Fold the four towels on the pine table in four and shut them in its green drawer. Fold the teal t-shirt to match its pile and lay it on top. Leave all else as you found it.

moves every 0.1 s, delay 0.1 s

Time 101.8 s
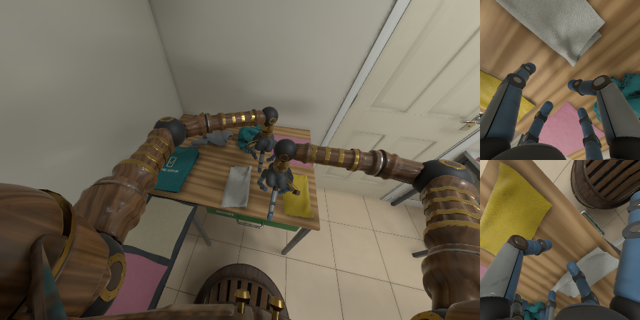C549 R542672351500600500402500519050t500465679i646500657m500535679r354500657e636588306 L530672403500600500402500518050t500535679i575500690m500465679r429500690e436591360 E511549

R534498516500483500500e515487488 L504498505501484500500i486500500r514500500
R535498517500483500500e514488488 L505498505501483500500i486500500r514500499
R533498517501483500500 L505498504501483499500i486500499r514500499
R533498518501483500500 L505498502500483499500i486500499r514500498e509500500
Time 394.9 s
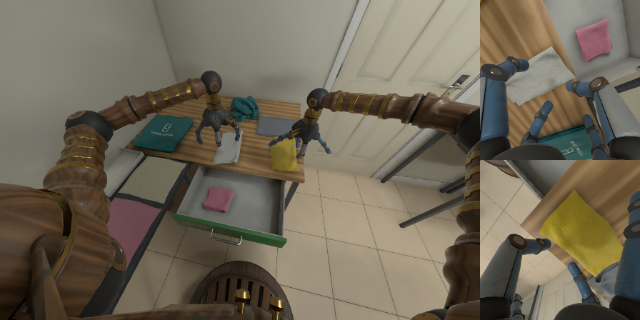C549 R573650397500600499519501598056t500462679i646500657m500538678r354500657e630551314 L469635404501600500509500400045t500530679i590500679m500466679r409500679e381576346 E511549

R493508513 L477496519500505500500
R494509513 L477496520501506500500
R493509513 L476496520501506501500e499494500
R493509513 L477496519501505501500e499493500
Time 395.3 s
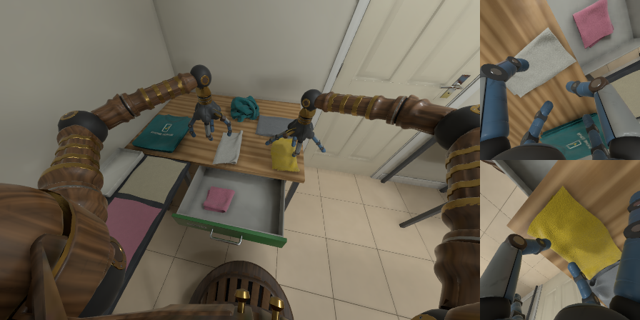C549 R570655403500600499519501598056t500462679i646500657m500538678r354500657e625556318 L458634413500600499500499400045t500530679i590500679m500466679r409500679e379574345 E511549

R493508513 L477496519501505500500e499494500
R494508513 L477496519500505500500e501496501
R493508513 L477495519500505501500
R493509513 L477495519501506501500
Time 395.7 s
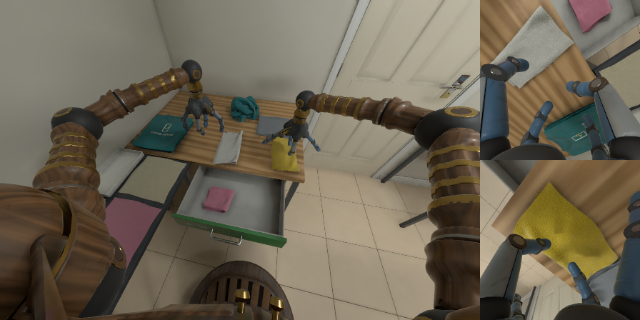C549 R567659409500600499519501598056t500462679i646500657m500538678r354500657e619560323 L448632422500600499492499400045t500530679i590500679m500466679r409500679e378572345 E511549

R494509512 L478496518501506500500
R495507510 L482497515501504500500
R496504507 L487497510501503501500
L494497504
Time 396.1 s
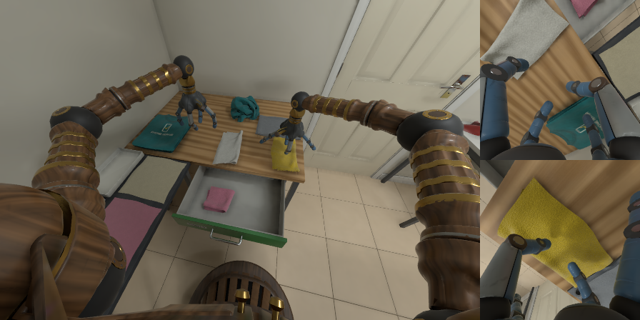C549 R565662414500600499519501598056t500462679i646500657m500538678r354500657e614564326 L440631429500600500485500401045t500530679i590500679m500466679r409500679e378571344 E511549

L499498500
R501499499
Re496500504 L501499499500500500500
hold
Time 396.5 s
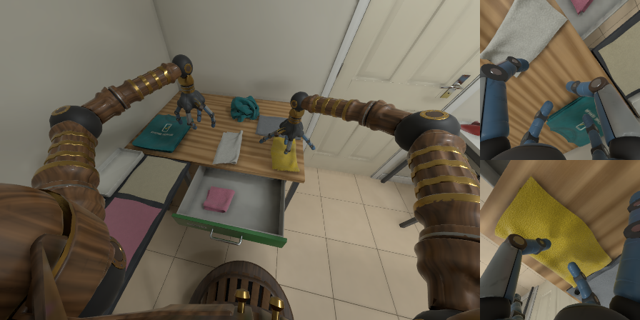C549 R564663414500600499519501598056t500462679i646500657m500538678r354500657e614564326 L439631430500600500484500401045t500530679i590500679m500466679r409500679e378571345 E511549

hold
L501499498
hold
R502499498 L502498498
R503499498 L502498497
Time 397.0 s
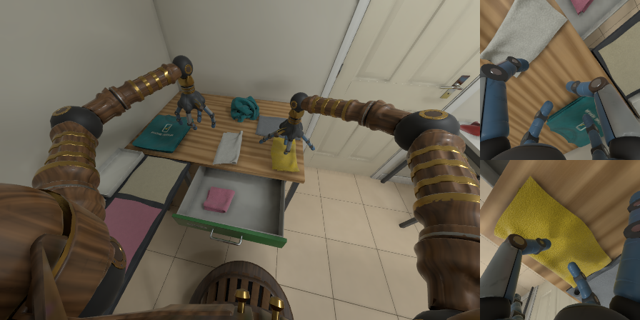C549 R565663414500600499519501598056t500462679i646500657m500538678r354500657e614563326 L439632429500600500484500401045t500530679i590500679m500466679r409500679e378571345 E511549

hold
hold
R501501498
R501504498
